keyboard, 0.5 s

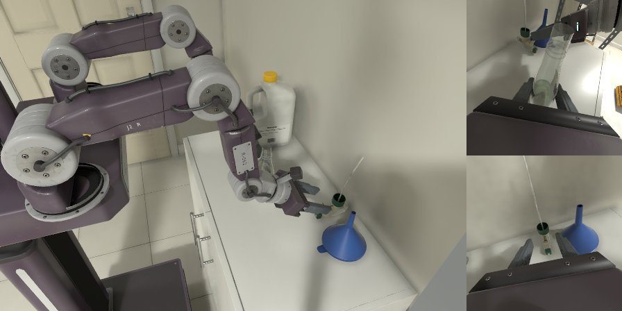R 218 642 578, 79 55 28, 27 9 -96, 56. L 68 655 702, 48 64 -61, -79 0 -61, 50. Camera 1529, -2 64 77, 100 3 0

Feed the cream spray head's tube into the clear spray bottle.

R> d1 s1 L> x10
